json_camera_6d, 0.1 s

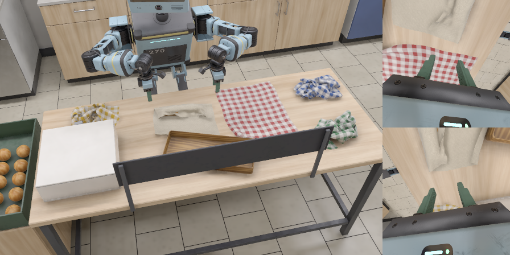R -217 -166 1867, 4 68 73, 19 71 -68, 50. L 131 -216 1902, 2 68 74, -19 -72 67, 50. Base. Camera 1386, -3 -70 -71
{"right": {"position": [-0.217, -0.166, 1.867], "rotation": [0.981, -0.166, 0.099, 0.188, 0.712, -0.676], "gripper": 0.050}, "left": {"position": [0.131, -0.216, 1.902], "rotation": [-0.982, 0.156, -0.111, -0.190, -0.719, 0.668], "gripper": 0.050}, "base": [0.000, 0.000, 0.000]}

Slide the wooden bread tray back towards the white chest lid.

{"right": {"position": [-0.219, -0.168, 1.866], "rotation": [0.981, -0.164, 0.100, 0.187, 0.698, -0.691], "gripper": 0.050}, "left": {"position": [0.133, -0.219, 1.901], "rotation": [-0.981, 0.159, -0.108, -0.189, -0.703, 0.686], "gripper": 0.050}, "base": [0.000, 0.000, 0.000]}
